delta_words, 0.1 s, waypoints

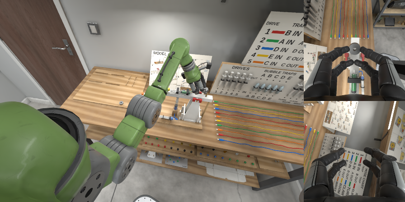R 535 269 384, -26 34 90, -22 -93 29, 46, tips 18 -31 146, 18 31 146, -18 31 146, -18 -31 146. L 254 492 508, 55 82 -13, -23 0 -97, 23, tips 18 20 147, 18 -19 146, -18 -8 143, -18 7 142. Base. Head 29 49. Camera 762, 0 75 66, 100 0 0

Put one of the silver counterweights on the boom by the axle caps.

R right 0 tipleft 1 open 1t500500500i500501500m500500500r500500500 L right 4 down 7 near 2 tipnear 1 tipright 4 close 14t500492497i500512495m500500500r500500500 B500499500 E501500
